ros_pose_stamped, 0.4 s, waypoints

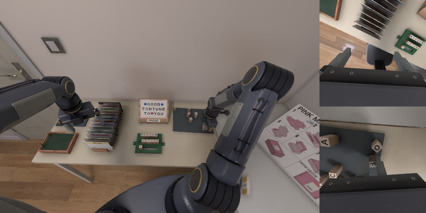R 374 -452 42, 0 0 -100, -98 21 0, 16. L 445 165 276, 0 0 -100, 0 -100 0, 110. Base. Camera 46 -27 776, 61 -22 -76, -34 -94 0
right_pose: {position: {x: 0.3739, y: -0.4519, z: 0.0418}, orientation: {x: 0.627, y: -0.779, z: 0.000, w: 0.001}}
right_gripper: {position: 0.0159}
left_pose: {position: {x: 0.4446, y: 0.1647, z: 0.2756}, orientation: {x: -1.000, y: 0.000, z: 0.001, w: 0.001}}
left_gripper: {position: 0.1100}
base: {forward: 0.0000, left: 0.0000, turn_left: 0.000}

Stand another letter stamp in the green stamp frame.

right_pose: {position: {x: 0.3745, y: -0.4472, z: 0.0855}, orientation: {x: 0.627, y: -0.779, z: 0.000, w: -0.002}}
right_gripper: {position: 0.0000}
left_pose: {position: {x: 0.4445, y: 0.1649, z: 0.2757}, orientation: {x: -1.000, y: 0.000, z: 0.000, w: 0.000}}
base: {forward: -0.0004, left: 0.0001, turn_left: 0.000}
